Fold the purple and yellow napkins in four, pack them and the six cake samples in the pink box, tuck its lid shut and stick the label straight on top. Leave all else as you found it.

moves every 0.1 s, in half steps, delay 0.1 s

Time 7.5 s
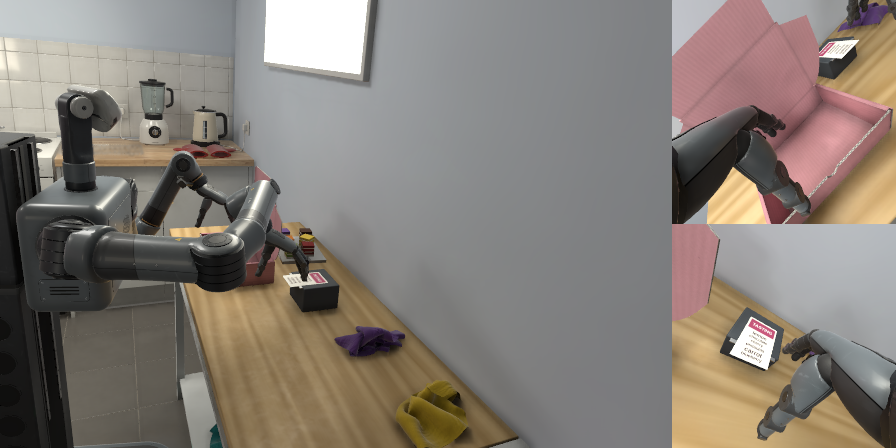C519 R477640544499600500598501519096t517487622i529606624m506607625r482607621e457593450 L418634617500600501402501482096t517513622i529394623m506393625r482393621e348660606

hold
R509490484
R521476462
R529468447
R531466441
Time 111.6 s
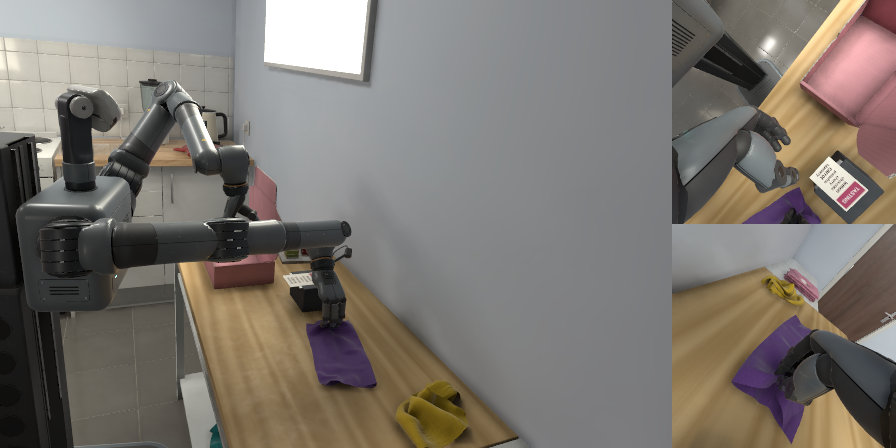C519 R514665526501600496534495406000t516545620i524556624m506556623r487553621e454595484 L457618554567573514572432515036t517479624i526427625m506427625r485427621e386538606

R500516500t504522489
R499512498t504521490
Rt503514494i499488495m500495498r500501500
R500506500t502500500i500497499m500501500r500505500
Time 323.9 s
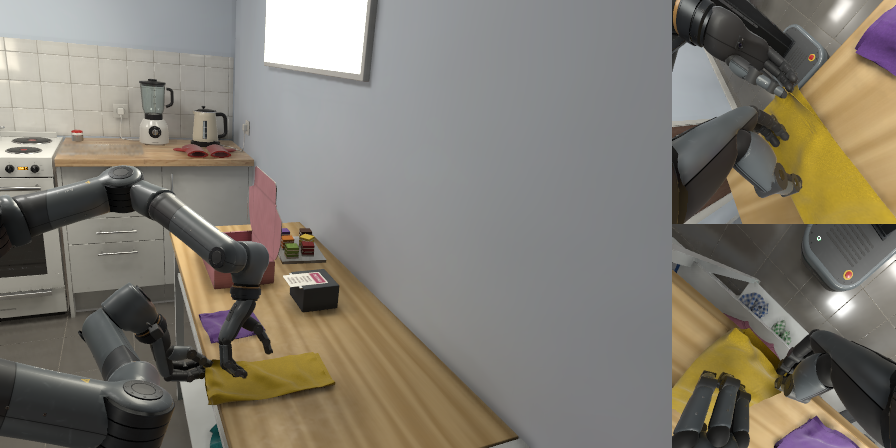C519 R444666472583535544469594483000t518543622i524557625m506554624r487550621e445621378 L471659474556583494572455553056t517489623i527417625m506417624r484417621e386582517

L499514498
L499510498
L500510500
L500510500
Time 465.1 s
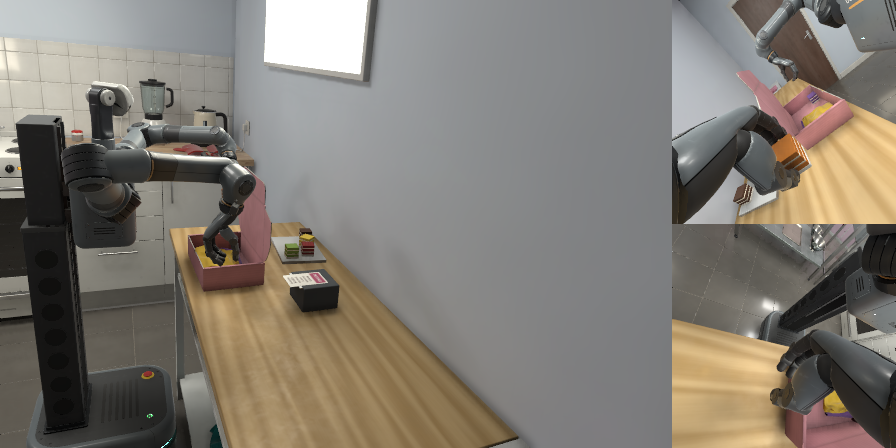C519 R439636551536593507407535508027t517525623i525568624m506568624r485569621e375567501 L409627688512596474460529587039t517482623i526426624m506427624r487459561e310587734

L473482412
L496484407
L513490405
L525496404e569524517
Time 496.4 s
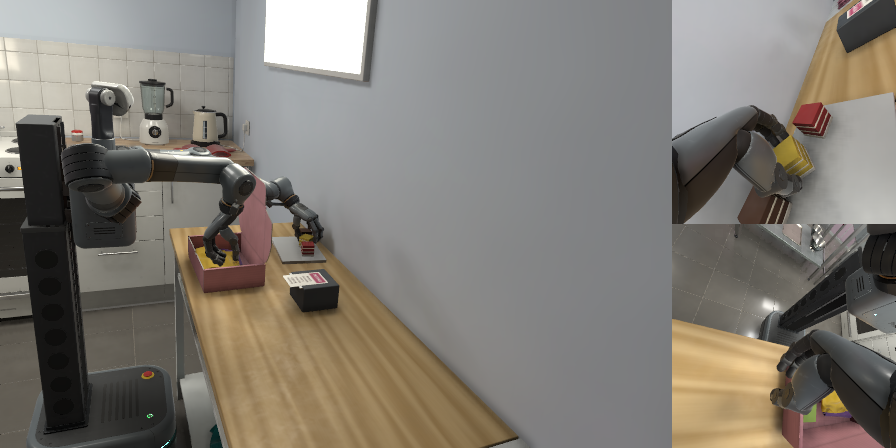C519 R439636551536593507407535508027t517525623i525568624m506568624r485569621e375567500 L490661672519598496412519544056t517489624i527417625m506417625r487460567e376604712

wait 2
Lt500497500i500503500m500503500
Lt500495500i500505500m500505500
Lm500505500
Lt500496500i500505500m500505500
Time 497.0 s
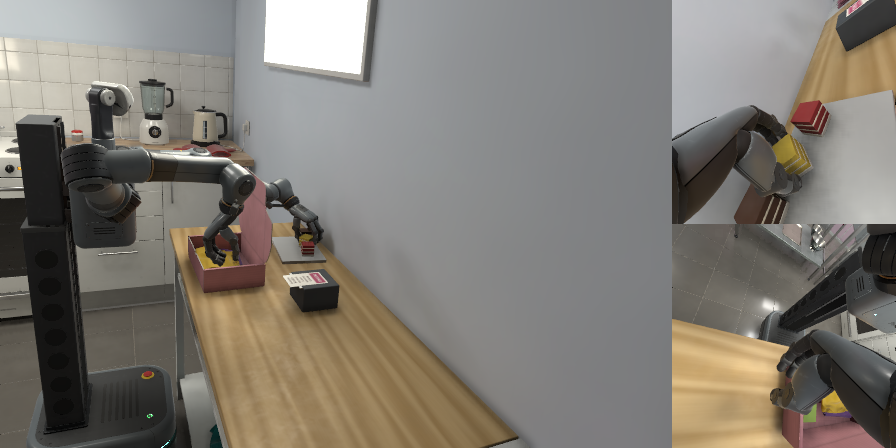C519 R439636551536593507407535508027t517525623i525568624m506568624r485569621e375567500 L490661672519598496412519544052t517487624i527419625m506419625r487460567e376605711

Lt500496500i500505500m500505500
Lt500496500i500505500m500505500
Lt500501500i500505500m500502500
Lt500499500i500501500
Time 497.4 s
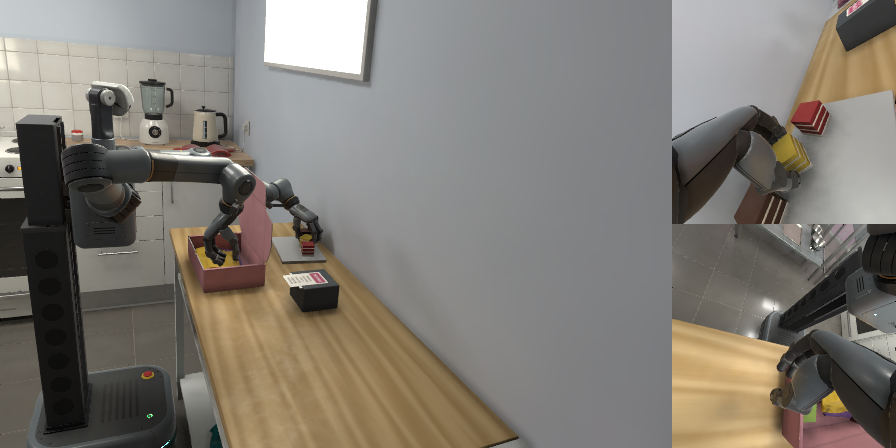C519 R439636551536593507407535508027t517525623i525568624m506568624r485569621e375567500 L490661672520598496412519544043t517484624i526425625m506425625r487460567e376605711

Lt500496500i500501500r500500498
Lm500501500r500500497
Lt501494499m500502499
Li500502499m500503499r500500497
Li500503499
Lt500496500m500503500r500499498
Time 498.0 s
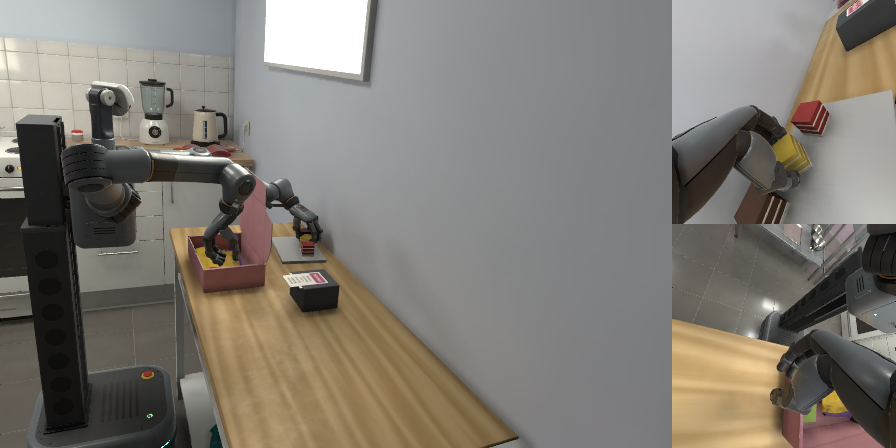C519 R439636551536593507407535508027t517525623i525568624m506568624r485569621e375567500 L490661672519598496412519544041t517483623i526425625m506425624r487460564e376605711

hold
hold
L500492500
L500484500
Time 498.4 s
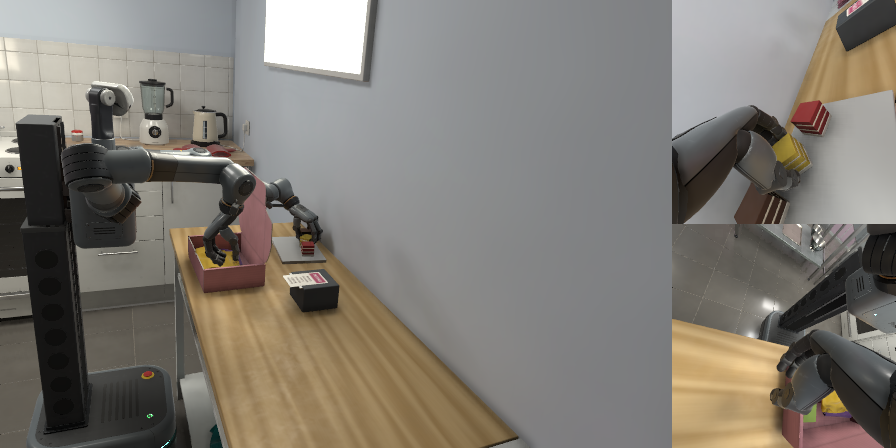C519 R439636551536593507407535508027t517525623i525568624m506568624r485569621e375567500 L490661672520598496412519544040t517482624i526426624m506427625r487459562e376605711

L498472501e499478503
L497464502
L492454503500502500500
L484450508499506503500
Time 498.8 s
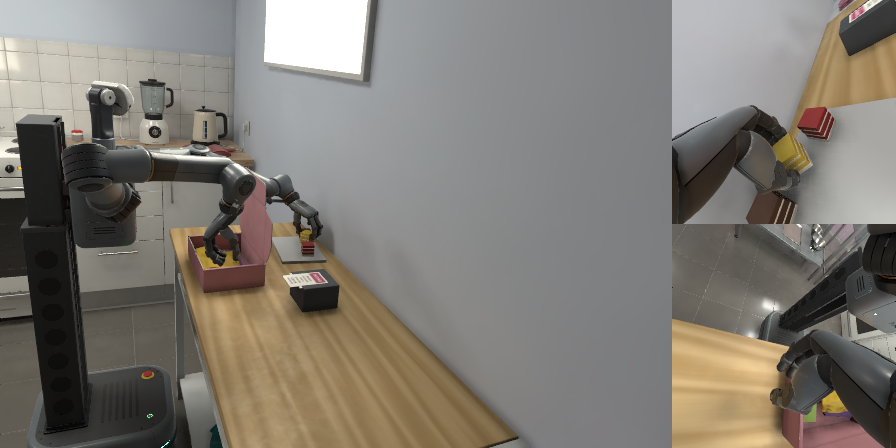C519 R439636551536593507407535508027t517525623i525568624m506568624r485569621e375567500 L490656672520598496412519544039t517482624i526427624m506427625r487459562e376601712

L469450523500514500500
L452456532500522500500
L436466545500524500500
L425474550500524500500
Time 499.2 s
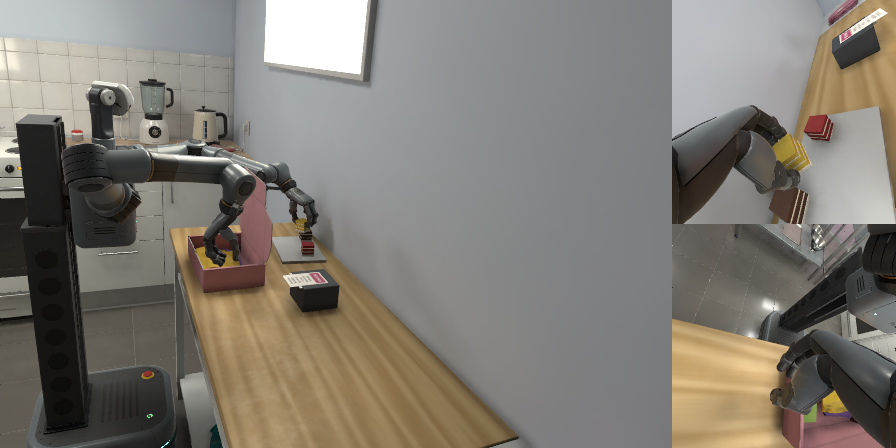C519 R439636551536593507407535508027t517525623i525568624m506568624r485569621e375567500 L483646676519598494417519553039t517482624i526427624m506427625r487459562e370598718

L419480552498526501500
L417480548498528501500e436496538
L415478542498530501500
L412476537497532502500
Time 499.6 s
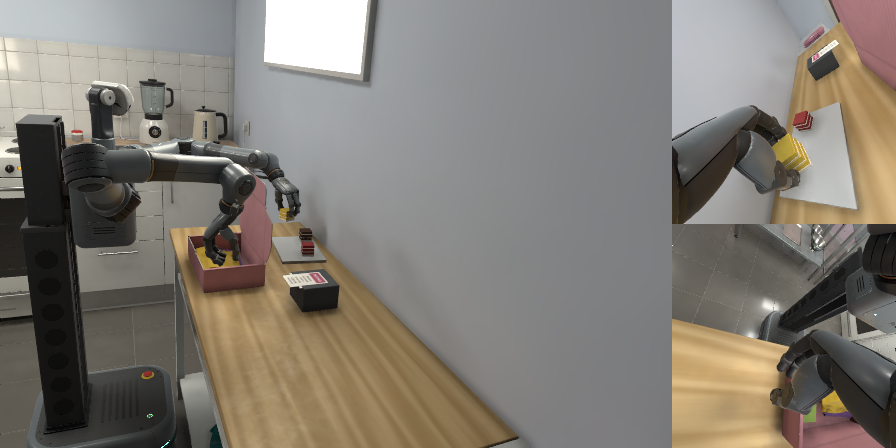C519 R439636551536593507407535508027t517525623i525568624m506568624r485569621e375567500 L466640686518598490429520567039t517482624i526427624m506427625r487459562e356597727

L411478533497532502500
L409480529497532502500
L407480526497526502500
L406482522498518504500e432480514
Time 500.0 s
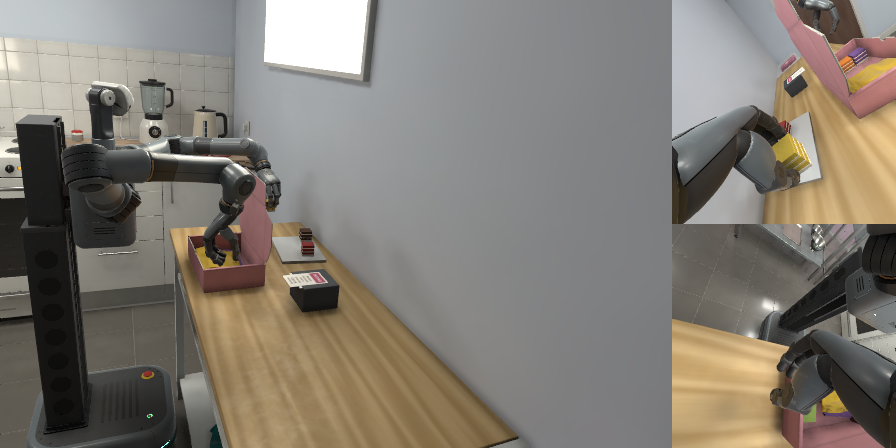C519 R439636551536593507407535508027t517525623i525568624m506568624r485569621e375567500 L446635693515598484447521582039t517482624i526427624m506427625r487459562e342597733

L406484514496514505500e425474509
L403486507495512503500e424474505
L405484494495512503500
L407482480497510502500
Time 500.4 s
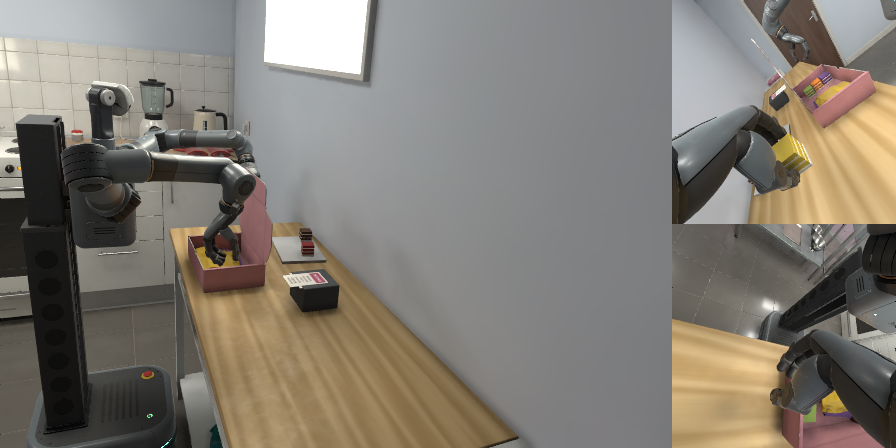C519 R439636551536593507407535508027t517525623i525568624m506568624r485569621e375567500 L426631696512597480456523587039t517482624i526427624m506427625r487459562e326592736

L417480462t499496499i500502500m500502499
L426478443499502503500
L442478428
L460480418
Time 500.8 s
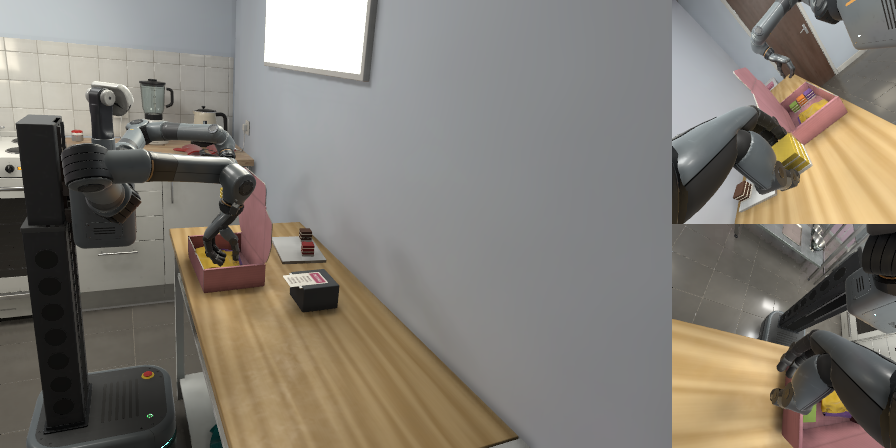C519 R439636551536593507407535508027t517525623i525568624m506568624r485569621e375567500 L407627688510597478460524588039t516482623i526427624m506427624r487459562e310585733

L482484411
L501488408
L517492407e554512512
L527496407e571514513
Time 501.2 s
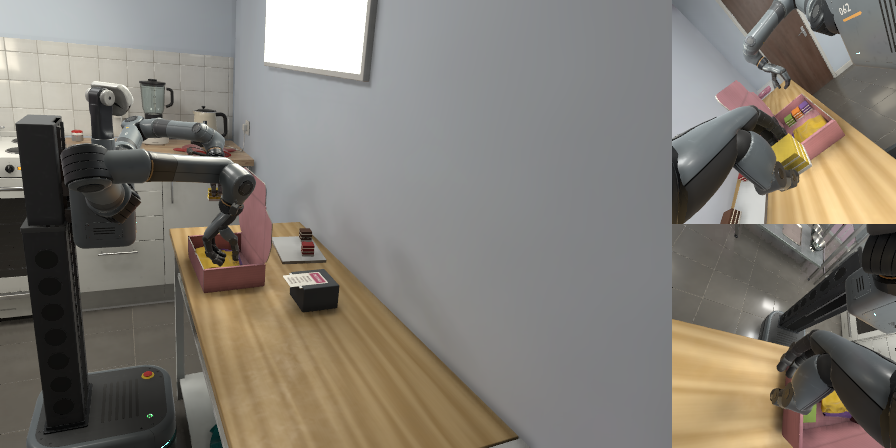C519 R439636551536593507407535508027t517525623i525568624m506568624r485569621e375567500 L403623669509597478460523588038t516482623i526427624m506427624r487459562e310583733

L530500408
L530506408
L530510408t501496500m500502500
L530514408
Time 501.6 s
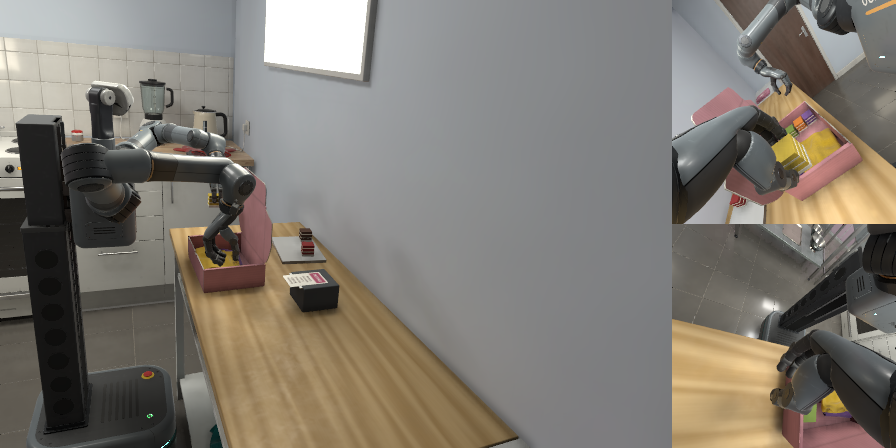C519 R439636551536593507407535508027t517525623i525568624m506568624r485569621e375567500 L409623649508597479460523589038t516482623i526427624m506427624r487459562e327587735

L526518408e588502480
L521524409e584502475
L517530410503498498500
L513536412505498497500
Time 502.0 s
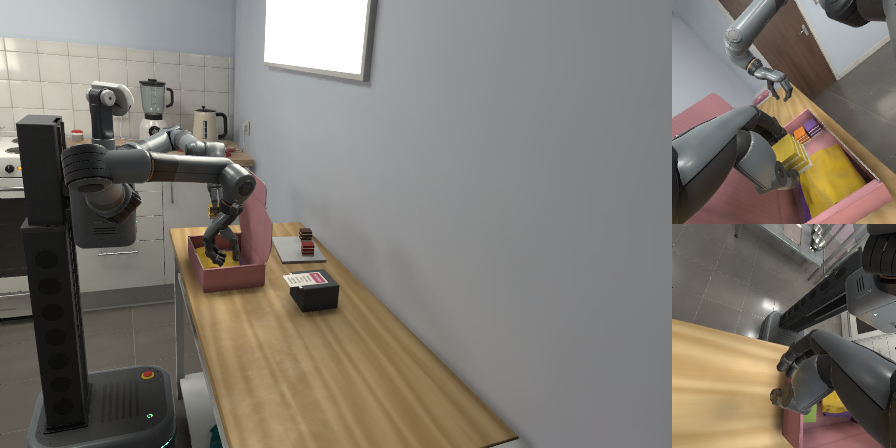C519 R439636551536593507407535508027t517525623i525568624m506568624r485569621e375567500 L415628629509597479459523589038t516482624i526427624m506427625r487459562e347588730

L509542417507498496500
L507548423507498496500
L506550436
L504552449
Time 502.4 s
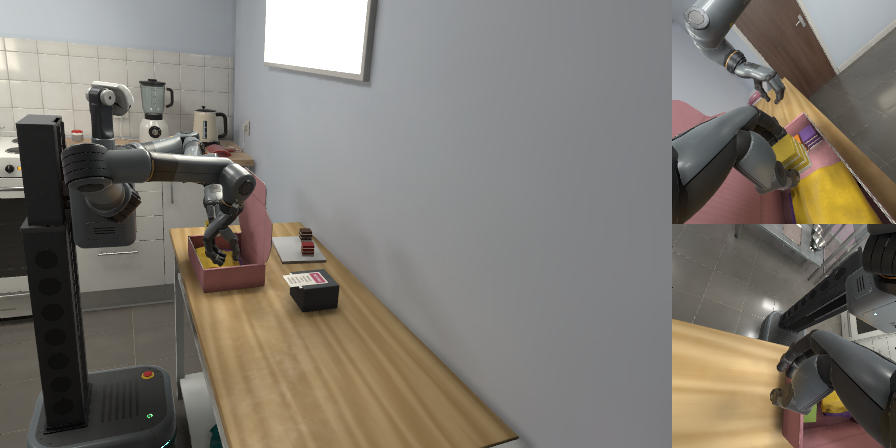C519 R439636551536593507407535508027t517525623i525568624m506568624r485569621e375567500 L417636611511598484459519589038t516482624i526427624m506427625r487459562e365591721

L503550462
L499544469
L499534477
L501526483
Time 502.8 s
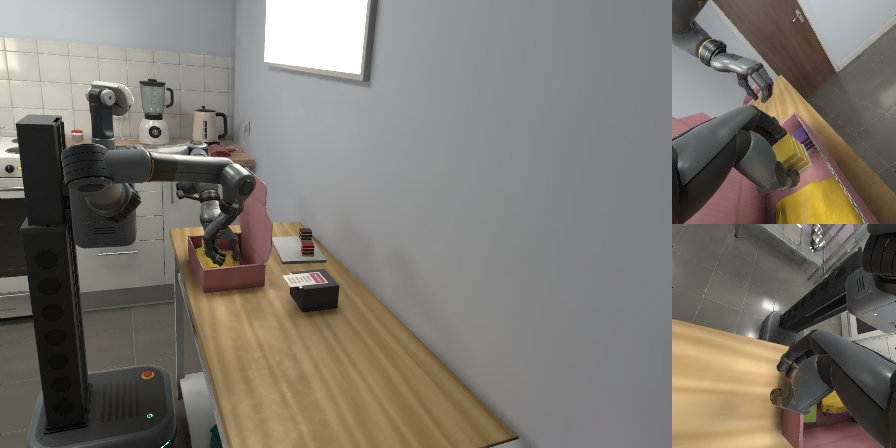C519 R439636551536593507407535508027t517525623i525568624m506568624r485569621e375567500 L417647601511598485459518589038t516482624i526427624m506427625r487459562e373600714

L501514490
L501504497
hold
hold
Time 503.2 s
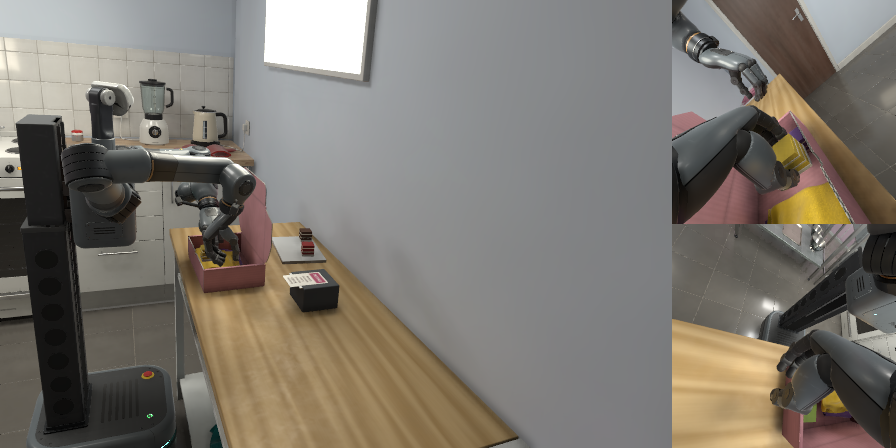C519 R439636551536593507407535508027t517525623i525568624m506568624r485569621e375567500 L418651599512598485459518589038t516482624i526427624m506427625r487459562e375603713

L499510498
L498522497502500499500
L499528496
L501532497e502518496
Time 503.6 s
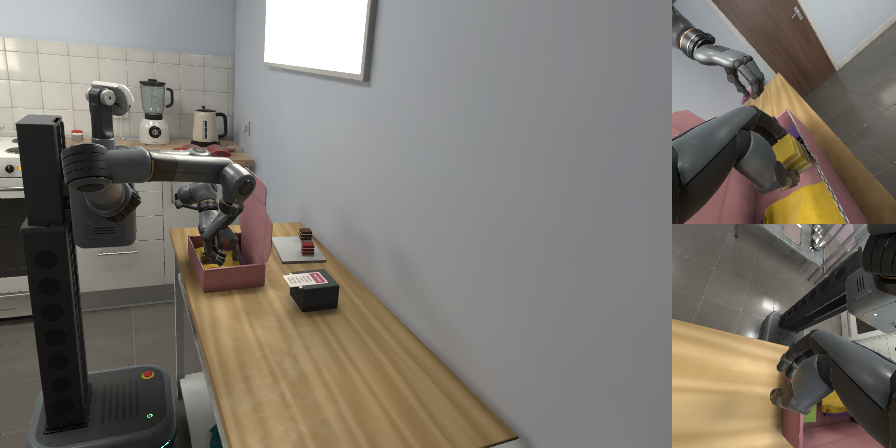C519 R439636551536593507407535508027t517525623i525568624m506568624r485569621e375567500 L417654598512598486459518589038t516482624i526427624m506427625r487459562e375605712

L501532497e501520497
L501528497e501520497
L501524497e501518497
L500520500e499516498
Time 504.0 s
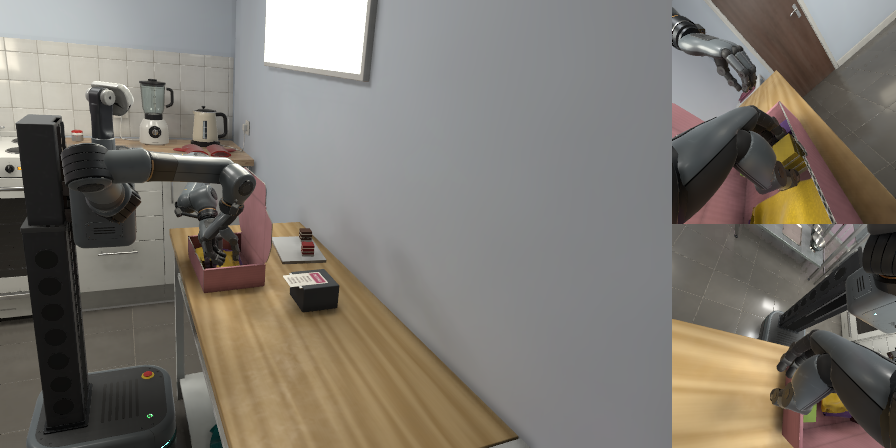C519 R439636551536593507407535508027t517525623i525568624m506568624r485569621e375567500 L418661598512598486459518589038t516482624i526427624m506427625r487459562e376609711

L500514500e499512498
L500510500e498508501
Le500502500
hold
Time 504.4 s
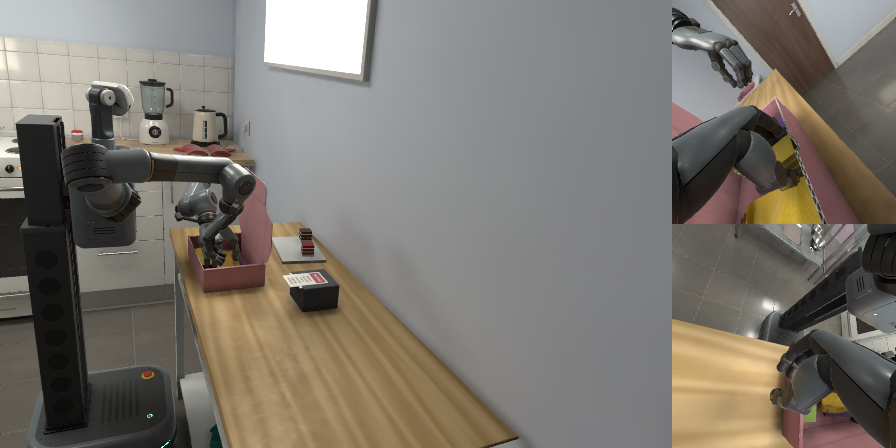C519 R439636551536593507407535508027t517525623i525568624m506568624r485569621e375567500 L418664598512598486459518589038t516482624i526427624m506427625r487459562e376612711

hold
hold
L498498504
Lt501500500i500498500m500498500r500501502
L498498504t501504500i501494500m500494500r500501504
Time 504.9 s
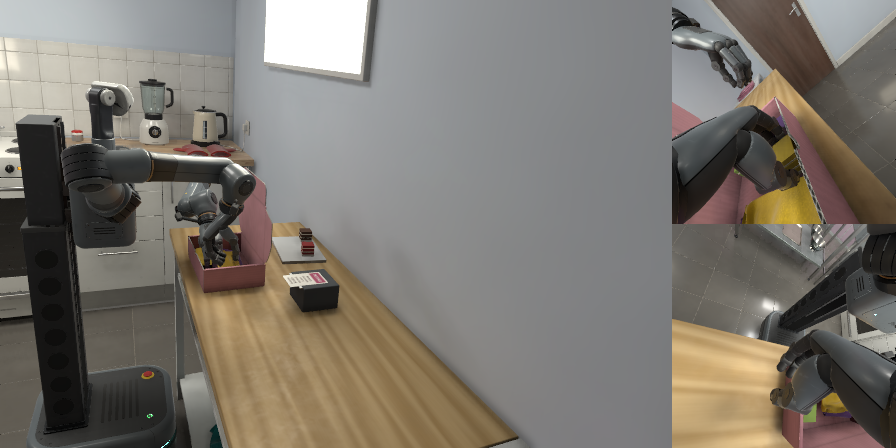C519 R439636551536593507407535508027t517525623i525568624m506568624r485569621e375567500 L418664598512598486459518589038t516482624i526427624m506427625r487459562e376612711

Lt500505500i501493500m500493500r500501505
L500500500
hold
Lt500501500
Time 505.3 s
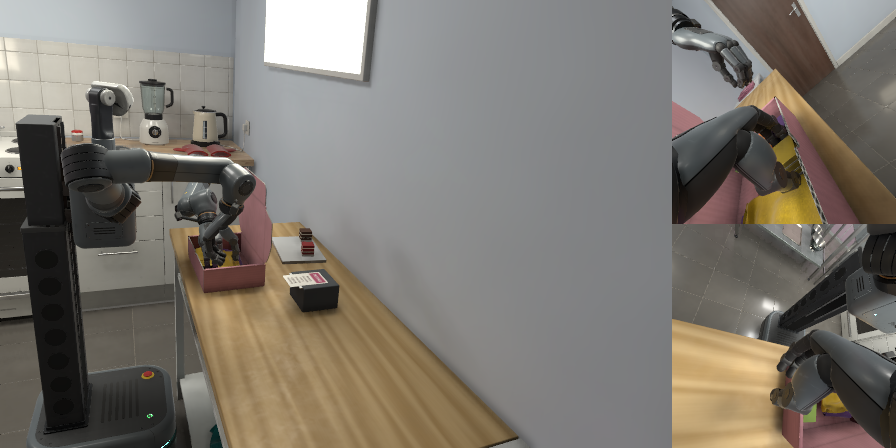C519 R439636551536593507407535508027t517525623i525568624m506568624r485569621e375567500 L417664598512598486459518589049t517486624i526421624m506421625r487460566e375612712

hold
hold
hold
L500494500
L500486500
